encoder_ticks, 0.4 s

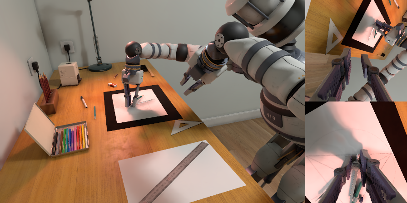R joints 121 53 102 81 89 93 -33, 537 -318 775, 15 8 -99, 86 -50 9, 16. L joints 137 39 106 113 113 63 -68, 391 -22 947, 13 -71 -69, 48 -57 67, 20. Torso joints 309. Camera 633 573 1201, -19 -88 -43, -97 24 -6
3430,2648,3210,2966,3059,3107,1678,16,3607,2493,3259,3334,3338,2763,1272,20,309

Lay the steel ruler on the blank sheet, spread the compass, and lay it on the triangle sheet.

3430,2648,3209,2967,3059,3107,1678,27,3607,2494,3259,3334,3338,2763,1272,20,309
